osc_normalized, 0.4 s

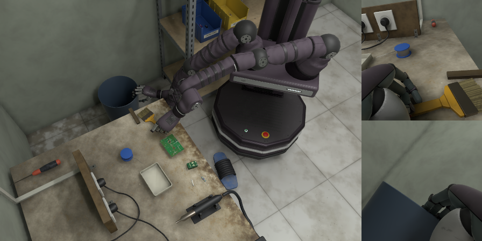R 149 -806 252, 9 -78 -62, 7 -62 78, 47, tips 15 9 140, 21 71 141, 4 70 141, -12 73 136, -27 75 121. L 550 -507 657, -18 -43 -89, -91 42 -1, 16, tips 16 -19 121, 15 -65 123, 7 -35 80, -9 -32 70, -22 -32 63. Camera 1314 -188 1965, -52 -14 -84, -26 97 0

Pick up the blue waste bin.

[0.001, 0.001, 0.000, 0.000, 0.000, 0.000, 0.43, 0.002, 0.037, 0.000, 0.000, -0.051, 0.000, 0.000, -0.050, 0.000, 0.000, -0.042, 0.000, 0.000, 0.002, 0.001, -0.018, 0.011, -0.003, 0.016, 0.003, -0.006, 0.84, 0.005, -0.027, -0.003, 0.005, 0.041, -0.001, 0.000, 0.000, 0.000, 0.000, 0.000, 0.000, 0.000, 0.000, 0.000]
